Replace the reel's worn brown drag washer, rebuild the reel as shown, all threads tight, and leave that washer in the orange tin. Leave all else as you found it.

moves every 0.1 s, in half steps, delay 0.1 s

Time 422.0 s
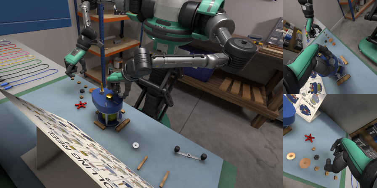C537 R427605410500600500444500417018t517524606i517570608m507543574r490541566l479539559e418529508 L486595369499600501573502432026t515474624i524433625m506433625r491460565l478461559e582540368

L499502503501444502500t500496500i500504500m500505500e539482500
Lm500505500
Li500504500m500504500
L500500500498504501500t499500500i500499500m500501500
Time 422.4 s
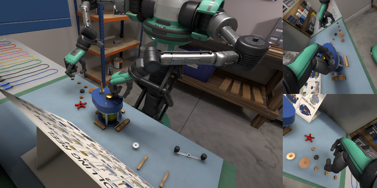C537 R427605410500600500444500417018t517524606i517570608m507543574r490541566l479539559e418529508 L486595369498600501595503468020t515471624i524436625m506437625r491460566l478461559e591537368

L500498500500528500500t500495499i499501500m500502499r500500499l500500499
L500500500500556500500t500490498i499503499m500504498r500500497l501500497
L500500500500570500500i499504499
L500498500500572500500t500491497i500504499m500505498r500500497l501499497
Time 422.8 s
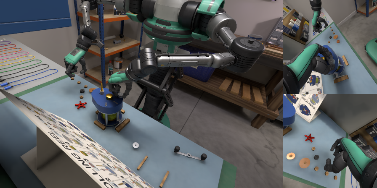C537 R427605410500600500444500417018t517524606i517570608m507543574r490541566l479539559e418529508 L486596369498600501582502443017t517469624i523437625m506438625r491460564l479461557e588539368

L501498502502570499500t498491497r500500497
L500498500500570500500t496491497l500500498e429498506
L500498500500572500500t495491497r499500497l500500498
L500498500500566500500
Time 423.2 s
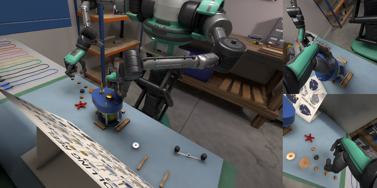C537 R427605410500600500444500417018t517524606i517570608m507543574r490541566l479539559e418529508 L486595369498600502543503410016t517469624i524436625m506439625r491460560l479460555e574541369

L503498501500542500500t497494498i499505498m500502499r500499497l500499498
Lt496493498i499506498r500499498l500499498
Lt496492498r500499498
Lr500499499l500499499
